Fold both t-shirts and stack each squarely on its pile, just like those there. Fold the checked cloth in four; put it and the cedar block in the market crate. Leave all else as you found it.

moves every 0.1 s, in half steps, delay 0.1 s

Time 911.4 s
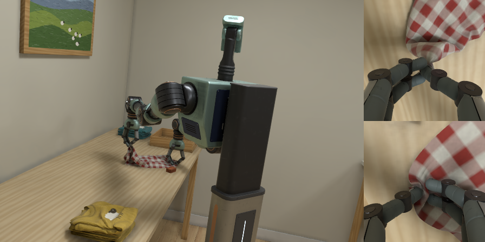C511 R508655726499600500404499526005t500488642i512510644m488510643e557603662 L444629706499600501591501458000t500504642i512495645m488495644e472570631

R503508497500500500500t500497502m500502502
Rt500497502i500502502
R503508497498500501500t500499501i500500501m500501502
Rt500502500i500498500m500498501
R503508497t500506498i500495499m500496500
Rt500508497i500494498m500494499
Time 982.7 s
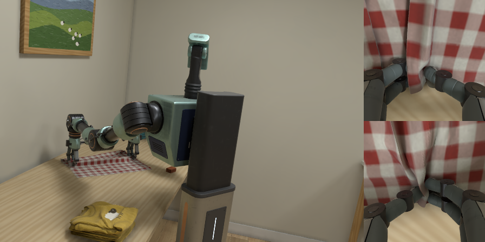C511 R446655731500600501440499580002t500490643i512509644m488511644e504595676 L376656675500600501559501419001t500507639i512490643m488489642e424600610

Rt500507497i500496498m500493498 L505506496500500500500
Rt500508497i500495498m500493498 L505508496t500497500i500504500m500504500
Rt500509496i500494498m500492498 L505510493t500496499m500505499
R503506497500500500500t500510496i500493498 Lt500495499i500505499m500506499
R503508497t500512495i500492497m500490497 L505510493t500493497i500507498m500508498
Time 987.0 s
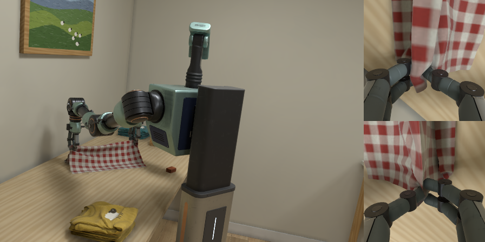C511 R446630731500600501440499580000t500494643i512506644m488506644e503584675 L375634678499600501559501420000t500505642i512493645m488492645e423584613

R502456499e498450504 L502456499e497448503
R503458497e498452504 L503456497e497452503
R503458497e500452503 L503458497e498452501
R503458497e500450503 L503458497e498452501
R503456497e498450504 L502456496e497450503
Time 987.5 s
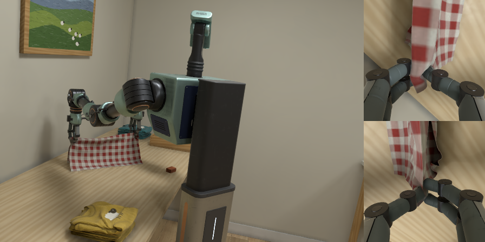C511 R446618731500600501440500580000t500494643i512506644m488506644e503571675 L375623678500600501559501419000t500505642i512494645m488492645e423571613

R503456497e498450504 L502454496e497450503
R503456497e498450504 L502456496e497450503
R503454497e498448504 L503454497e497448503
R503454497e498448504 L503456497e497448503
R503464497e500450503 L503464497e498450501
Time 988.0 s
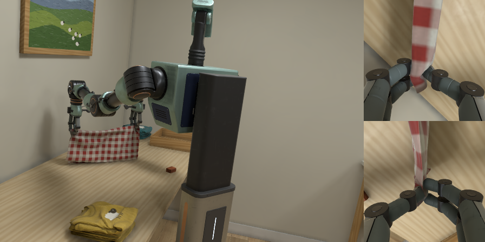C511 R446608731500600501440500580000t500494643i512506644m488506644e503563675 L375612678500600501559501419000t500505642i512494644m488492645e423563613

R503478497e500462503 L503478497e498462501
hold
R503498497
hold
hold
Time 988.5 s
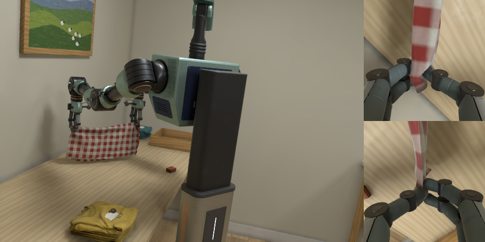C511 R446604731500600501440500580000t500494643i512506644m488506644e503557675 L375609678500600501559501419000t500505642i512494644m488492645e423556613

hold
hold
hold
hold
hold
hold
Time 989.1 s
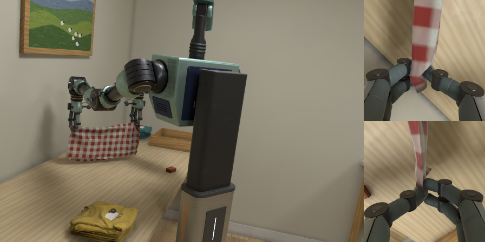C511 R446604731500600501440500580000t500494643i512506644m488506644e503557675 L375609678500600501559501419000t500505642i512494644m488492645e423556613

hold
hold
hold
hold
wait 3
B498503500
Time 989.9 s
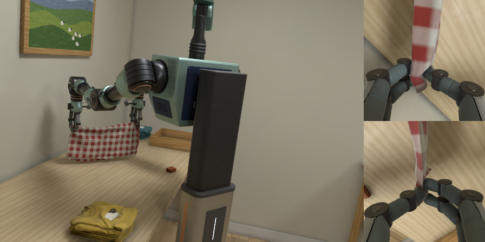C511 R446604731500600501440499580000t500494643i512506644m488506644e503557675 L375609678500600501559501419000t500505642i512494644m488492645e423556613

B490512500
B481523500
B475529500
B478526500
B486516500
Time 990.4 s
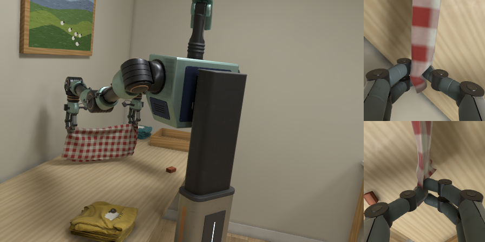C511 R444604719500600501440499580000t500494643i512506644m488506644e502557665 L372609666499600501559501419000t500505642i512494644m488492645e421557603

hold
hold
Lt500482490
hold
hold
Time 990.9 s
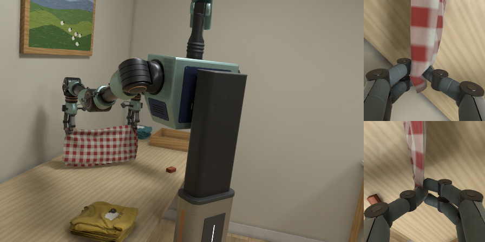C511 R444605718500600500440500580000t500494643i512506644m488506644e501556661 L372609665500600500559500419000t500505642i512493645m488492645e420556599

Li500516492
Lm500517492
hold
hold
hold
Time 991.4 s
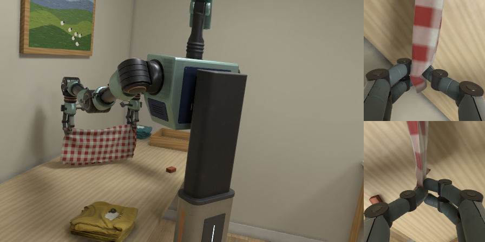C511 R443604716500600501440500580000t500494643i512506644m488506644e500556660 L372609663500600501559501419000t500505642i512493645m488492645e420556598

hold
hold
hold
R507500499 L507498499
R512502506501500502500 L512502506
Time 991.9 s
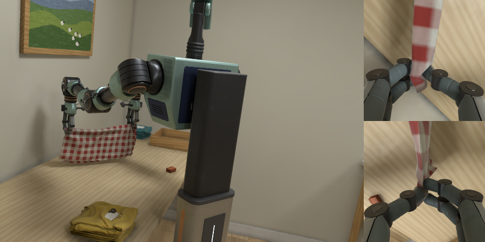C511 R443604716500600501440499580000t500494643i512506644m488506644e501557660 L372609663500600501559501419000t500505642i512493645m488492645e420556598

R520504509 L518502509503500500500
R525504508501500504500 L523502510504500502500
R529504507502500506500 L529506507504500502500
R532508505502500506500 L532510505504500502500
R538512500503502507500 L537512498507500502500
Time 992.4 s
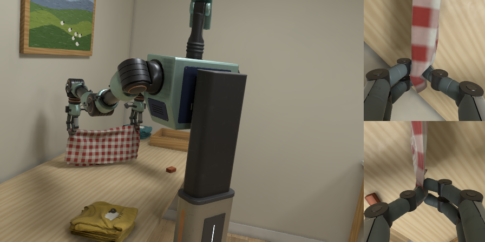C511 R448606718497600502440496580000t500494643i512506644m488506644e504562660 L377611666499600503559504420000t500505642i512493645m488492645e423559598

R542514492505502509500 L541514490510500502500
R543518480506500511500 L543518480513500503500
R541520472507500512500 L540520473514498504500
R538524464507500512500 L536524465514498504500
R535524461507502512500 L531522462515500503500
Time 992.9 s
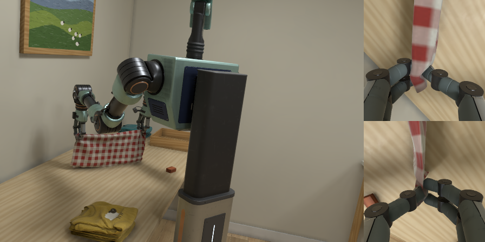C511 R458611715487599507442487580000t500494643i512506644m488506644e514577654 L387616662496599513560513421000t500505642i512494645m488492645e433575592

R533524458507502512500 L530522460515500503500
R532522456507502512500 L528522459514498504500
R532522456507500512500 L530522460514498504500
R531524459507500512500t500519489 L530522460514500504500
R531528459507502512500 L528524462514500504500
